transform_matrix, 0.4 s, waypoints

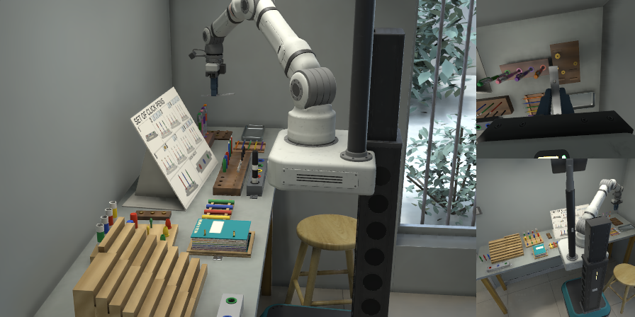R 479 -541 976, 0 -1 -100, 2 -100 1, 16. Base. Camera -53 1874 1531, 17 -93 -32, -98 -18 0
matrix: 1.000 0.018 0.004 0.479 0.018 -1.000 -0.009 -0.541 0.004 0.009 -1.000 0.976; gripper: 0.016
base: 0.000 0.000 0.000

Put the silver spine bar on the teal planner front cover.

matrix: 0.987 -0.160 0.001 0.445 -0.160 -0.987 0.001 -0.395 0.001 -0.001 -1.000 0.979; gripper: 0.009
